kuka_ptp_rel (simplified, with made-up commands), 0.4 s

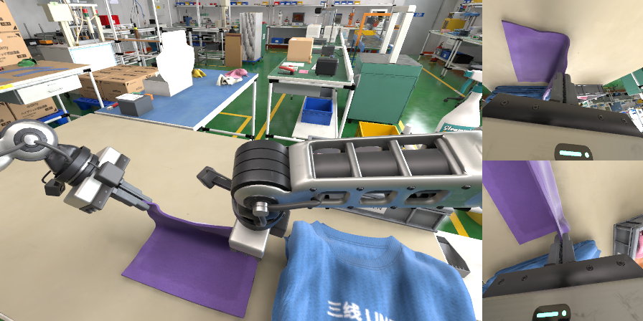R joints 96 1 -97 104 -106 80 14, 373 96 107, 33 11 -94, 94 0 33, 3. L joints 120 103 -122 121 -75 62 113, 363 335 114, 35 -48 -80, 94 21 28, 3. Torso joints 357. Base. Head 20 34. Camera 123 30 449, 77 28 -57, 34 -94 0

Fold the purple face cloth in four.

R: PTP_REL {A1 -0.04, A2 -2.95, A3 -4.11, A4 6.88, A5 -8.74, A6 2.17, A7 11.80}
R: GRIP(0.0)
L: PTP_REL {A1 -3.02, A2 10.68, A3 0.15, A4 8.06, A5 -7.65, A6 -5.07, A7 -0.10}
L: GRIP(0.0)
